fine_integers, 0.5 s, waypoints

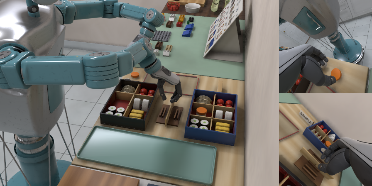R 588 -44 881, -1 0 -100, 99 -12 -1, 14, tips 15 32 124, 21 61 126, 4 61 125. L 436 239 866, 0 0 -100, 72 69 -1, 48, tips 15 -15 125, 21 -79 126, 4 -78 125. Base. Camera 550 -1079 1590, -6 83 -55, 100 6 -1
58769,-4416,88091,-23491,-20742,92,1399,1524,3225,12406,2132,6113,12552,424,6134,12531,43574,23944,86635,-12257,-28887,63,4815,1471,-1546,12477,2136,-7890,12591,377,-7832,12544,0,0,0

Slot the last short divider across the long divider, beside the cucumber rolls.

60292,-2819,87943,-24577,-19501,10,1456,1520,3212,12408,2148,6176,12510,427,6182,12472,43572,23914,86643,-12241,-28893,64,4829,1482,-1525,12477,2132,-7898,12588,380,-7840,12539,5,-10,-1
